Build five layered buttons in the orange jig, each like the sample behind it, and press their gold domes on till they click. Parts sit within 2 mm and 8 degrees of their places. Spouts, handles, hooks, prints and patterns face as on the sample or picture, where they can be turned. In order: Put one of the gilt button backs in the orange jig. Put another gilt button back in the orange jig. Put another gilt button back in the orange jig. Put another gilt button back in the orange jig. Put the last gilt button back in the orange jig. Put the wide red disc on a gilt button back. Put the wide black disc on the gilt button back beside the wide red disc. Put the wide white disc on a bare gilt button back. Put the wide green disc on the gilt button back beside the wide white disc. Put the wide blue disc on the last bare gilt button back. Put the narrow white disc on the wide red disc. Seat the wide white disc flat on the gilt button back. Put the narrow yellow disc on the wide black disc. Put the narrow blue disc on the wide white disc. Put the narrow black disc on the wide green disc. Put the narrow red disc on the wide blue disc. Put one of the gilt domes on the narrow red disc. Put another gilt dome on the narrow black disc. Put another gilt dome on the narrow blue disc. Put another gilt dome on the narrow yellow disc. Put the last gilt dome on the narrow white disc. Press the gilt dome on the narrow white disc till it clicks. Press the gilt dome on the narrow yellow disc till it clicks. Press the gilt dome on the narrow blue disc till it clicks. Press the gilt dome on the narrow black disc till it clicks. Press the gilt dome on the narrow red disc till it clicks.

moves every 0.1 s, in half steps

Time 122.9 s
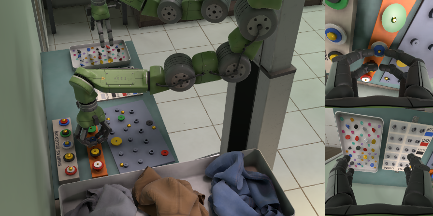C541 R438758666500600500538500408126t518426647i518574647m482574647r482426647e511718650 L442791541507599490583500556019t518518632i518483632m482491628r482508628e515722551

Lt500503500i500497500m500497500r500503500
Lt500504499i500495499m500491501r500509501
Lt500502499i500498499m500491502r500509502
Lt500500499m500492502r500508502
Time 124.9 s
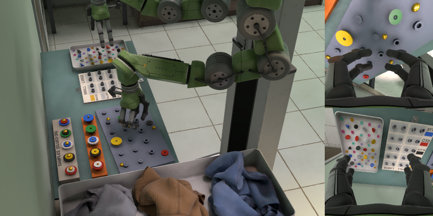C541 R438758666500600500538500408126t518426647i518574647m482574647r482426647e510717650 L479787563509599495541501591028t518522631i518478631m482478631r482522631e550725556

L579512545501466498500e560516499
L565510537503468497500e547512496
L547508525501474496500e531510497
L529506515500484497500e517510498
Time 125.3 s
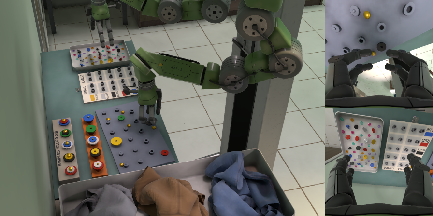C541 R439758666500600500538500407126t518426647i518574647m482574647r482426647e510718650 L493789571511599497520500598028t518522631i518478631m482478631r482522631e561728556

hold
L504500501501498498500
hold
L503500500
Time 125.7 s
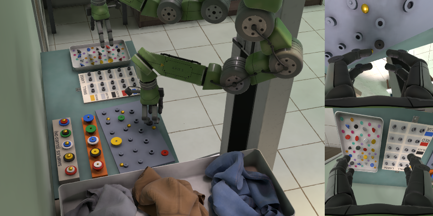C541 R438758666500600500538500408126t518426647i518574647m482574647r482426647e510718650 L494789572512599498517500599028t518522631i518478631m482478631r482522631e561729556

L502510501
L502528501
L500534500
L500530500
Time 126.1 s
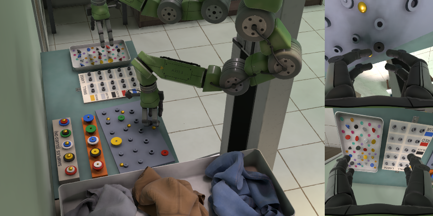C541 R439758666500600500538500408126t518426647i518574647m482574647r482426647e510718650 L494793572513599498517500599028t518522631i518478631m482478631r482522631e561730556

L501522498
L503516500
L503508500
hold
